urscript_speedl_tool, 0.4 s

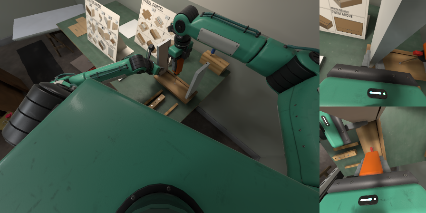R 95 424 438, 1 100 0, 77 -1 64, 42. L 9 518 519, 55 64 53, 70 -2 -71, 15. Base. Head 28 65. Camera 619, 0 91 42, 100 0 0

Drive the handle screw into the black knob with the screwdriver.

speedl(in_tool([0.000, 0.000, 0.009, 0.00, 0.00, 0.00]), a=5) # right
rq_move(180) # right
speedl(in_tool([0.000, 0.000, 0.001, 0.00, 0.00, 0.00]), a=5) # left
rq_move(254) # left
set_base([0.000, 0.000, 0.000])
set_head([0.00, 0.00])
